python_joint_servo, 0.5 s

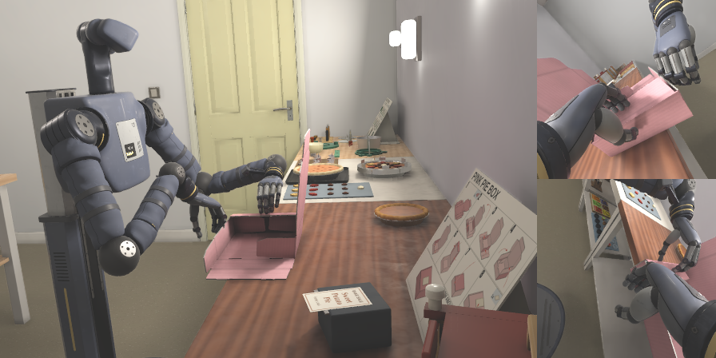R joints 26 21 -67 133 17 -87 25, 313 40 835, 4 -3 -100, 59 81 0, 41, tips 15 19 124, 21 75 125, 5 74 125, -12 75 121, -27 76 109. L joints 21 27 -14 93 96 -82 -68, 480 114 872, 2 -52 -85, -2 85 -52, 45, tips 15 -17 124, 21 -77 125, 4 -76 125, -12 -78 122, -27 -80 109. Torso joints 675. Base. Camera 798 -1355 1298, -20 96 -21, 98 19 -7
right.servo_j([0.462, 0.363, -1.171, 2.313, 0.305, -1.514, 0.438])
right.gripper.move(0.041)
right.move_thumb(0.015, 0.019, 0.124)
right.move_index(0.021, 0.075, 0.125)
right.move_middle(0.005, 0.074, 0.125)
right.move_ring(-0.012, 0.075, 0.121)
right.move_little(-0.027, 0.076, 0.109)
left.servo_j([0.373, 0.467, -0.239, 1.630, 1.670, -1.437, -1.180])
left.gripper.move(0.045)
left.move_thumb(0.015, -0.017, 0.124)
left.move_index(0.021, -0.077, 0.125)
left.move_middle(0.004, -0.076, 0.125)
left.move_ring(-0.012, -0.078, 0.122)
left.move_little(-0.027, -0.080, 0.109)
torso.move(0.675)
base.move(0.000, 0.000, 0.000)

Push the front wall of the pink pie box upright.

right.servo_j([0.416, 0.545, -1.129, 2.427, 0.349, -1.433, 0.401])
right.move_index(0.021, 0.075, 0.126)
right.move_ring(-0.012, 0.075, 0.122)
right.move_little(-0.028, 0.078, 0.109)
left.servo_j([0.504, 0.491, -0.433, 1.734, 1.391, -1.472, -0.923])
